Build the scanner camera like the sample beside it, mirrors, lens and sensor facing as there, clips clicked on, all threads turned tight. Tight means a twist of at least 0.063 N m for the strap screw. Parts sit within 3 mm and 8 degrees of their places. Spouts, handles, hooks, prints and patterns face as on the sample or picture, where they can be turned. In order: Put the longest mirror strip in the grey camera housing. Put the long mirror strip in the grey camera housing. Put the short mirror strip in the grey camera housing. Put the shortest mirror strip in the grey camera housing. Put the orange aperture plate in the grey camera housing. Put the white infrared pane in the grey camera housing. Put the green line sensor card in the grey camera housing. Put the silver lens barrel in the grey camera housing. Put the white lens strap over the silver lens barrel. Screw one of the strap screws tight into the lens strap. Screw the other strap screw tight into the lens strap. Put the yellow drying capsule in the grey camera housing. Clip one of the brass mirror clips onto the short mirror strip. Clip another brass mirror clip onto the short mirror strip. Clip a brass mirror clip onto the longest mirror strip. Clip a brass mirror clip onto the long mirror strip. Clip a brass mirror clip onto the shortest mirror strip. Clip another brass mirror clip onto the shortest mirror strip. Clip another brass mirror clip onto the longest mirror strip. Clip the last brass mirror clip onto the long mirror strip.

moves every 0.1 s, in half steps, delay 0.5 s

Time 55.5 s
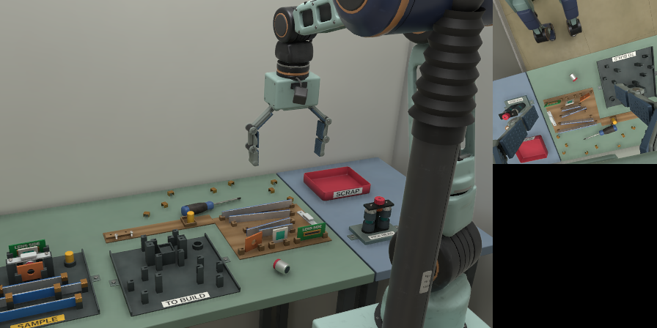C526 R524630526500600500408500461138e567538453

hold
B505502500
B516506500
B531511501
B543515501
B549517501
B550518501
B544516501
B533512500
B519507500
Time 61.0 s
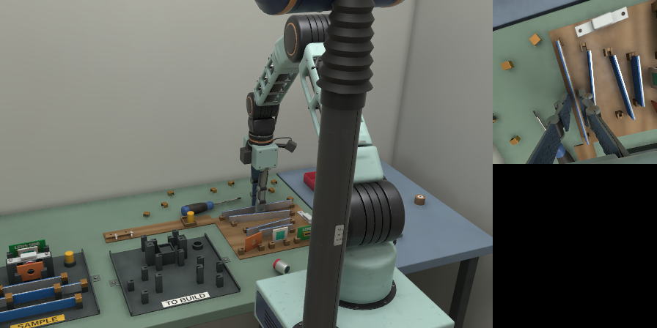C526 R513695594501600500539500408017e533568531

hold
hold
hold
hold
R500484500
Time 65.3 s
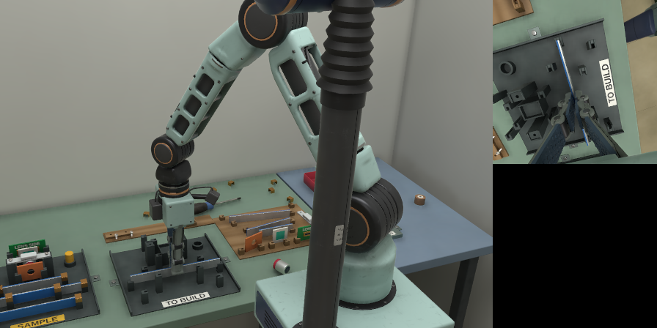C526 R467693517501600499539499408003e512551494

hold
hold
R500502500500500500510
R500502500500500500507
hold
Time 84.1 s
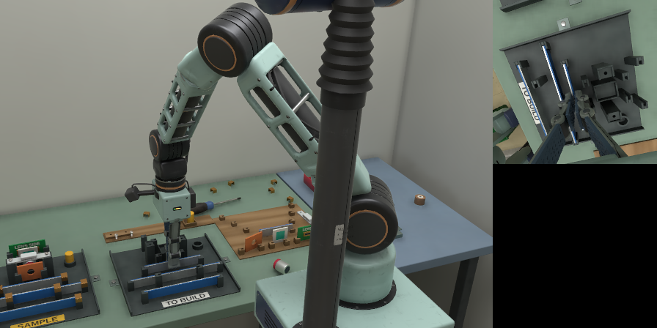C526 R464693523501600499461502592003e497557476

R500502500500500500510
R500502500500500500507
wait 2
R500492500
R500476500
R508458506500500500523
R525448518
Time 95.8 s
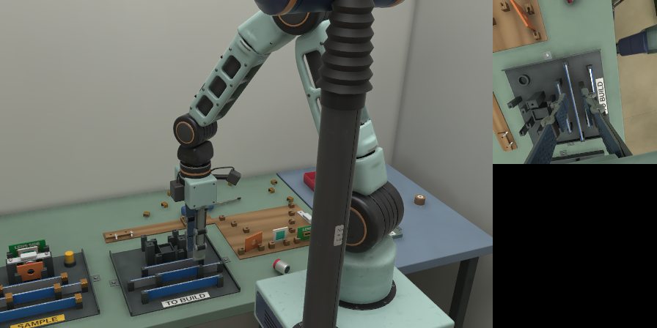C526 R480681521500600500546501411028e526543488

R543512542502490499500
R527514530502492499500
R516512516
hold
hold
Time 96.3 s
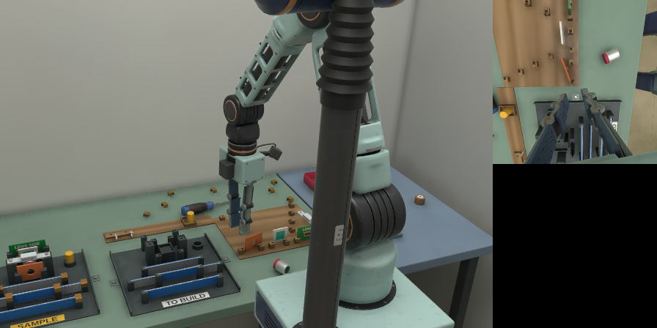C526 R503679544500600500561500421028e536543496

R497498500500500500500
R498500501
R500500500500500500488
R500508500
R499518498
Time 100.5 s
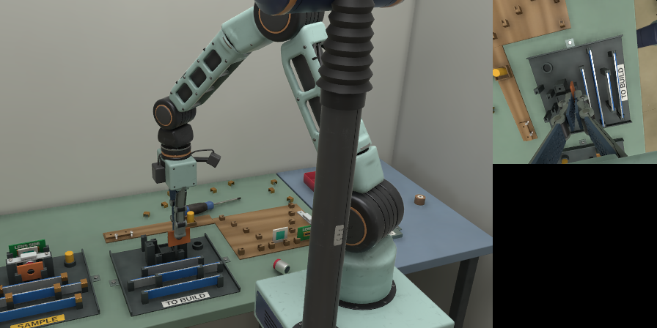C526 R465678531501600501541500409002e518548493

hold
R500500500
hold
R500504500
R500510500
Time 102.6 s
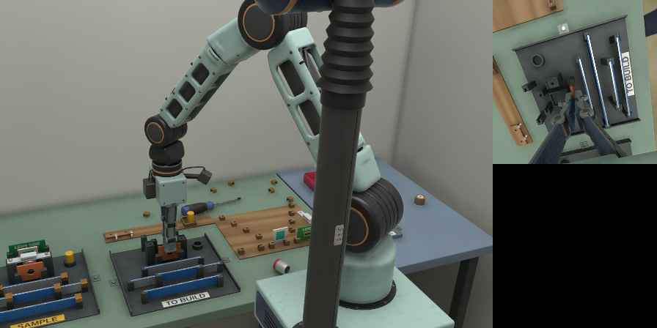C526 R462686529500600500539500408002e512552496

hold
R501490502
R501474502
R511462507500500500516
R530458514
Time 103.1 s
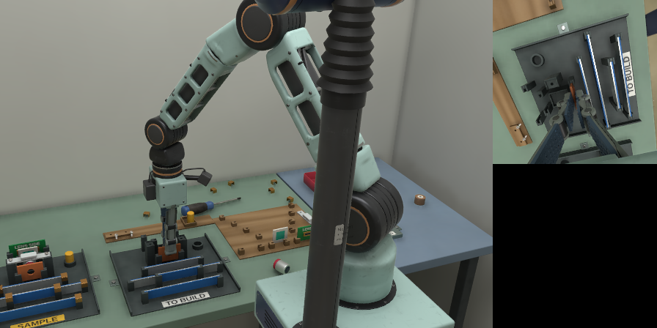C526 R462687529500600501539501408012e511552496

R559464527498498501500
R587474540
R607482551498498501500
R614492553498498501500
R614500553498498501500
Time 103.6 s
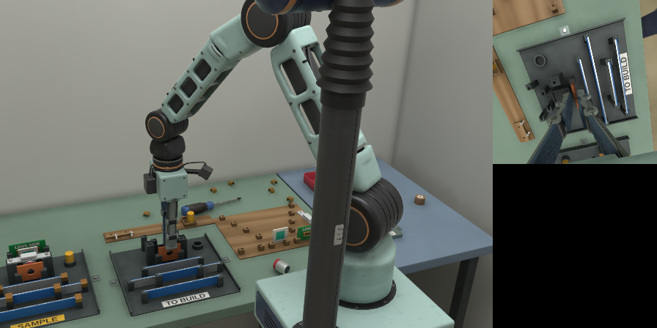C526 R463682530500600501539501408013e514550494

R614504553498498501500
R614506553498498501500
R614510553498496501500
R602514548
R586516541500498500500
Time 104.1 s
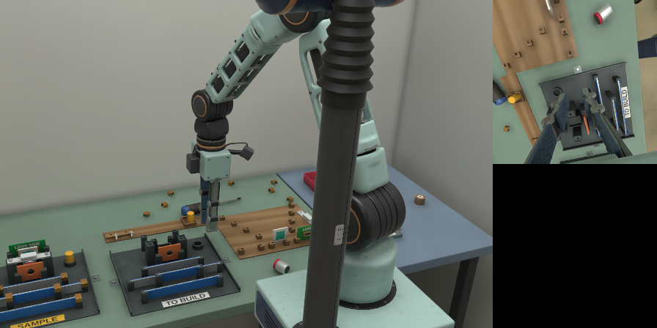C526 R486676541498600500540500408028e530544494

R564518530
R539518519e502510519
R522512511e498506510
R508506504e498502504
R503502500500500500500e498500501
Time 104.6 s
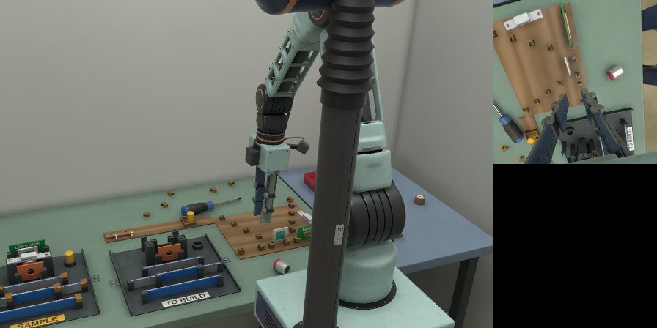C526 R517678555496600497542500409028e541544500

hold
hold
hold
R497510500503500497488
R496522498503500495500
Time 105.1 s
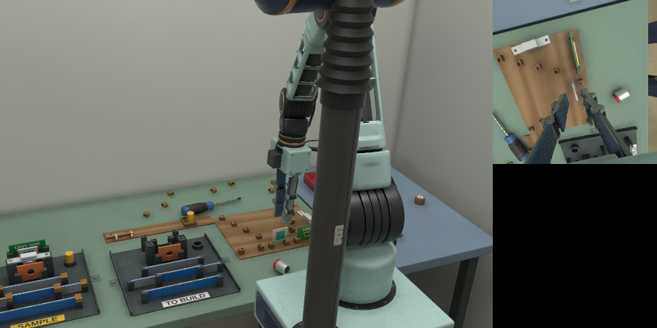C526 R527681560495600497543500410028e543546504

R496526498
R498524501500500497500
R500520500
R498516501502500499500
R498512501
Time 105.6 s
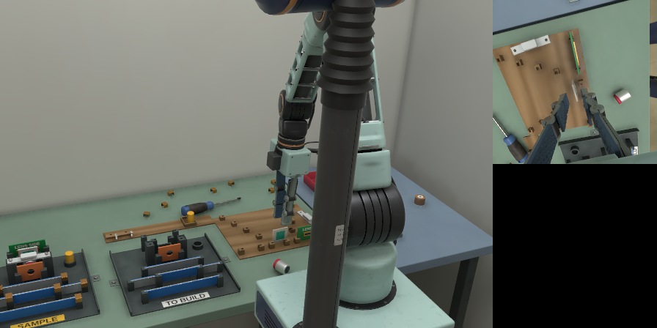C526 R527683560496600498543500410023e542546505

R500512500
R500514500
R500512500
R500506500
hold
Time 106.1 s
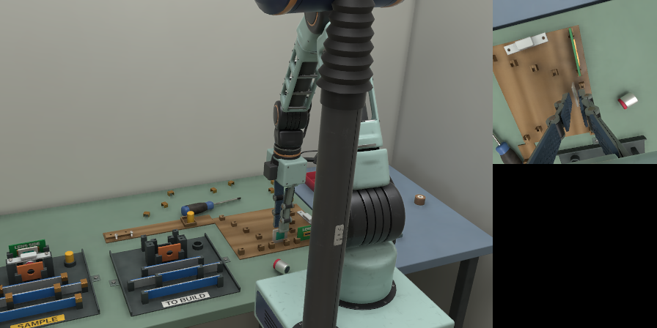C526 R526689560499600499543500410016e539548508

hold
R500500500500500500484
hold
hold
hold
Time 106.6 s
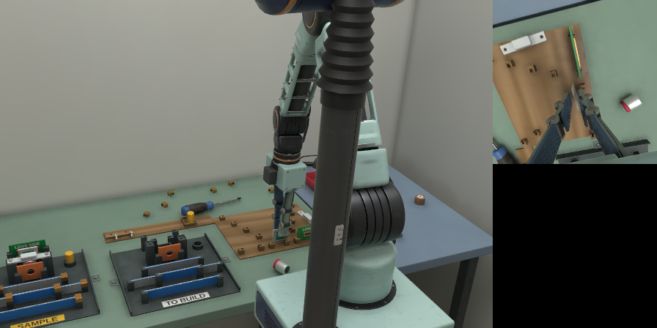C526 R526691560499600499543500410016e539550511

hold
hold
hold
hold
R499484498
R495466497
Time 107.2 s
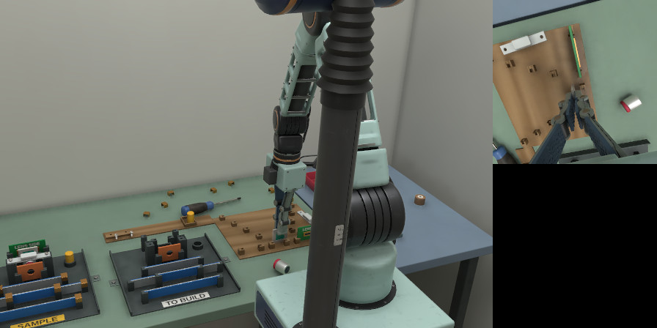C526 R526691560499600499543500410003e539550511

R474456493
R447454489
R416458484500502500500
R391462478500502500500
R379472473499502498500
R376480473500502500500
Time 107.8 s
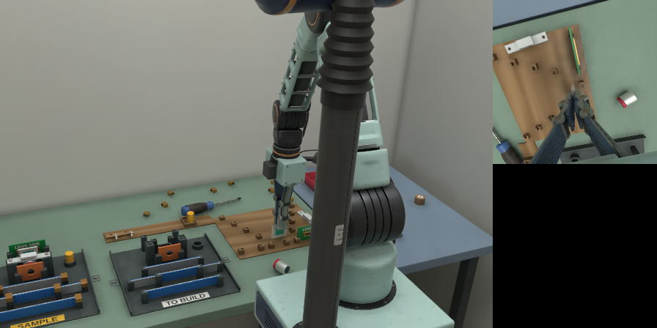C526 R525686559499600499543500410002e539548508

R377488474500502500500
R375490474500502500500
R376496473500502500500
R383502475501502502500e441524497
R398508478501502502500
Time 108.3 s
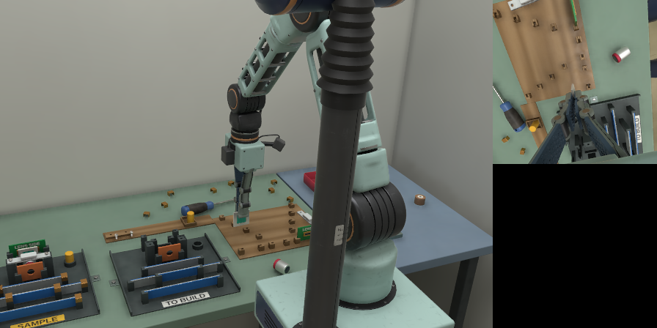C526 R499676554500600499542500409002e533545500

R417512481
R446518488
R471520493
R487512497
R496502501501502502500
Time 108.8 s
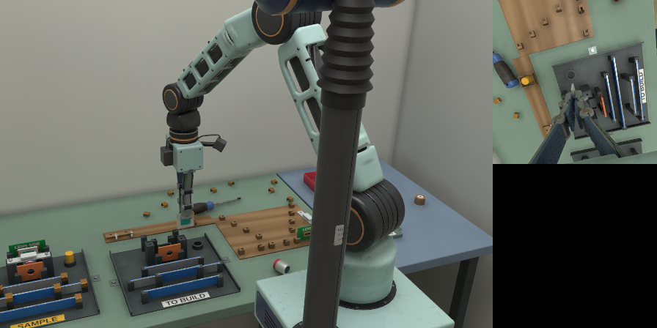C526 R466675547501600500540500408002e518551499

hold
hold
hold
hold
R503502500
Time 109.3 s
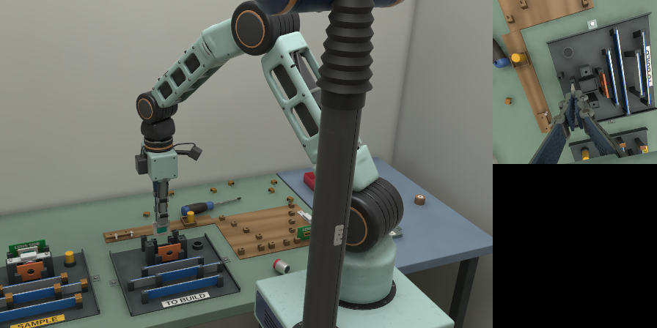C526 R455679544501600500539500408002e509556500

R503508500500500503500
R500510500
R500510500
R500512500
R502512499
R500512500
R500514500
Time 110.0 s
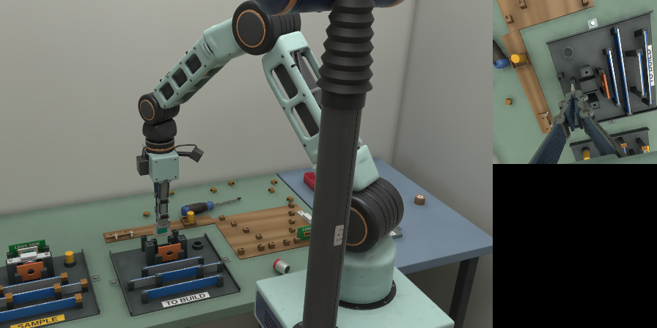C526 R456680544499600501539501408002e510555500

R500512500
R500510500
R500510500
R500510500
R500510500
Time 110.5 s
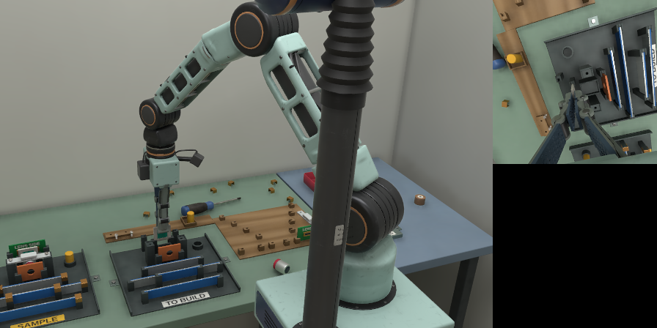C526 R456683544499600501539501408002e509556501

hold
hold
hold
R500502500500500500510
R500502500500500500506
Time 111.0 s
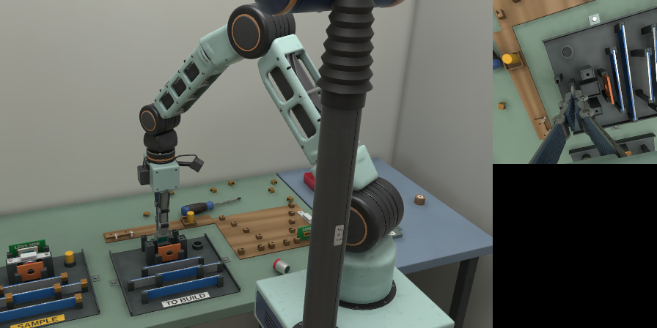C526 R456686544499600501539501408002e508558502

hold
hold
hold
R500492500
R500478500
R510468502
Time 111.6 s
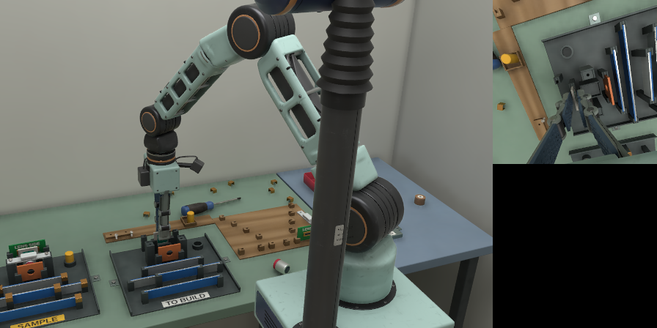C526 R456687544499600501539501408016e508558503

R526466507500500500516
R554472512
R585476518
R604480523
R616484524
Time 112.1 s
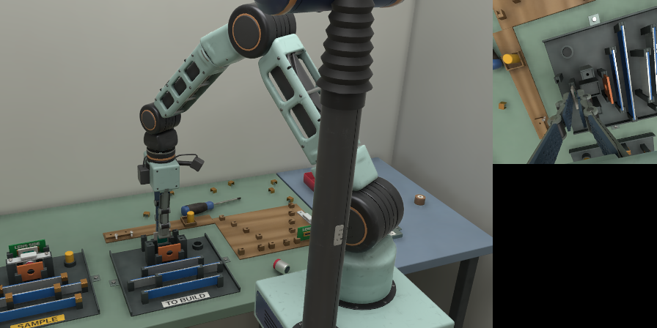C526 R456684544499600501539501408012e508557502

R620490526
R620494526
R620496526
R617498525500500497500
R620500526
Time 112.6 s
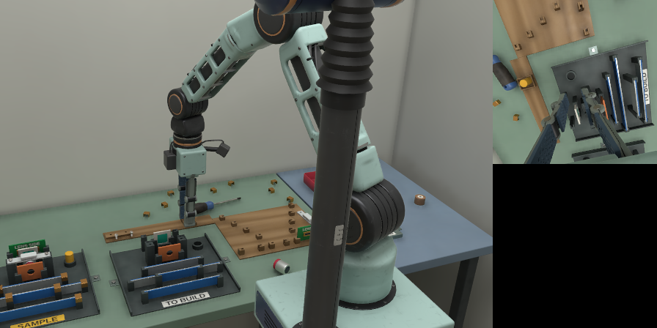C526 R473677548498600501539501408028e521550500

R620502526e531494503
R620506526499500498500e526498507
R614510522e527502514
R600512521e527504517
R583514519500500497500e522506521
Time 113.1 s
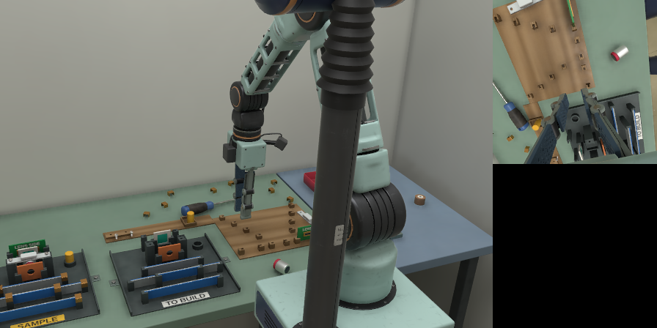C526 R506675555498600501539501408028e536544498

R561518514
R538520508
R517514502
R504506502
hold
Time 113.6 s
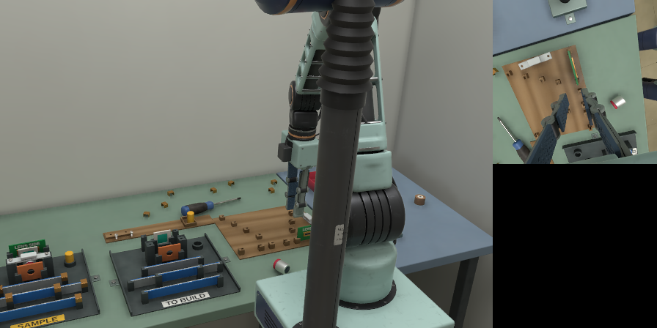C526 R537677561499600500539500408028e544544500

hold
R499502498500500500488
R499510498
R499520498
R499526498500500497500
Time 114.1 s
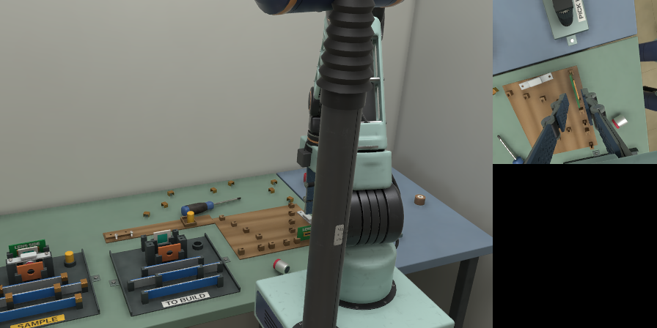C526 R546681563499600500539500408028e547545505

R500526500
R500522500
R500518500
R502516499
R502516499
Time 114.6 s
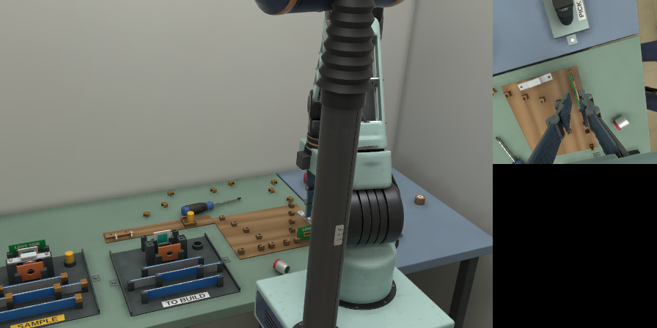C526 R546683563500600500539500408016e547546506

R500510500
hold
hold
R500500500500500500484
R500500500
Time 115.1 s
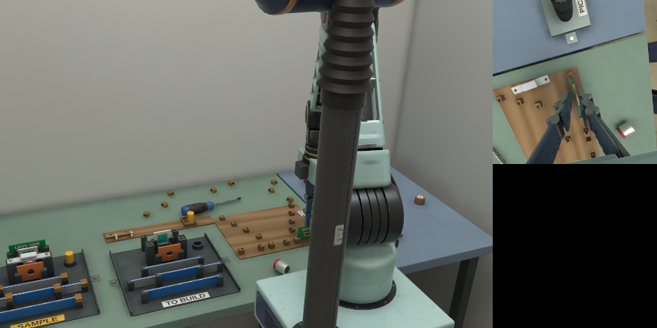C526 R546689563501600500539500408016e546548510

hold
hold
hold
hold
hold
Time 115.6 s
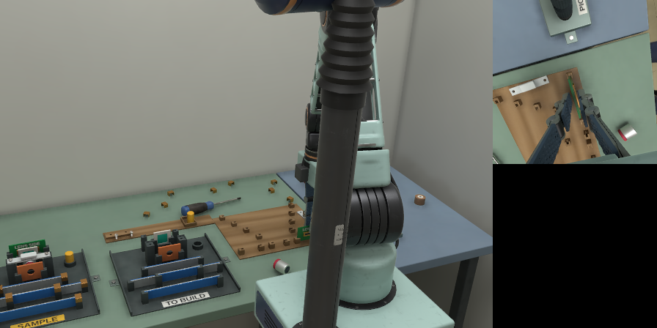C526 R546690563501600500539500408012e545549511

hold
R500486500
R496472498
R473466496
R447470492
R416470489
R392470485
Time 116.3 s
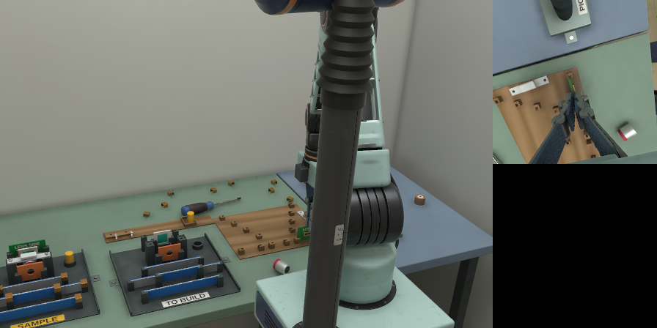C526 R546690563501600500539500408002e545549511

R379470483
R377472483
R374476482
R374478482
R373480481
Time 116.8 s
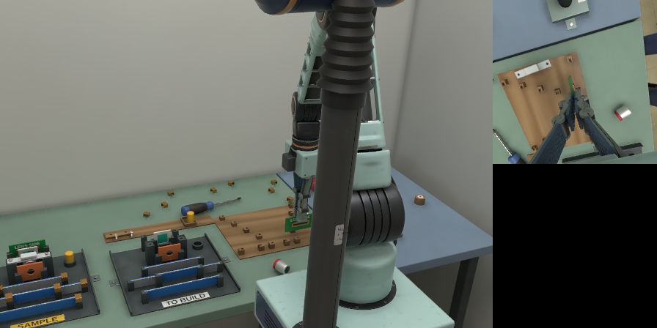C526 R535682561501600500539500408002e542546504

R373482481e451514497
R374486482500500503500e446518498
R374492482
R381498484
R394504484
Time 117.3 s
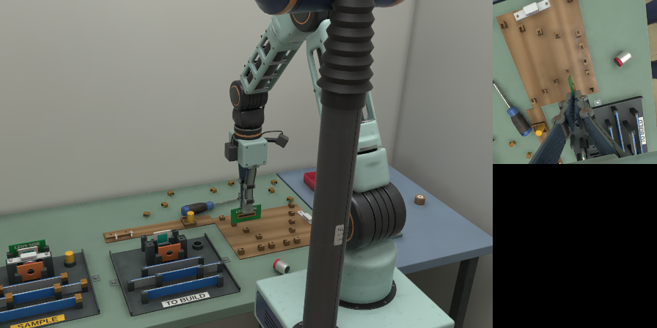C526 R501675557502600500539500408002e532546500

R417514488
R442524493
R472530497
R492530499
R500516500
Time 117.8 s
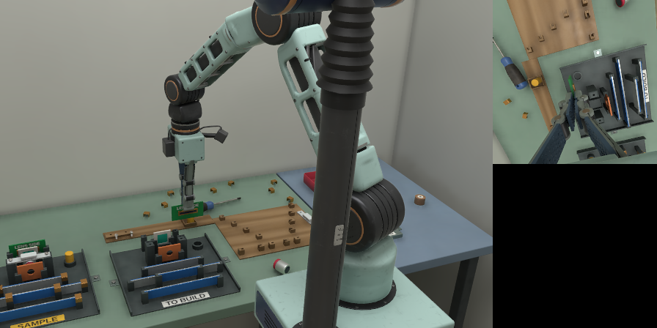C526 R467672552502600500539499408002e516552500

R502506499
hold
R500500500
hold
R500504500
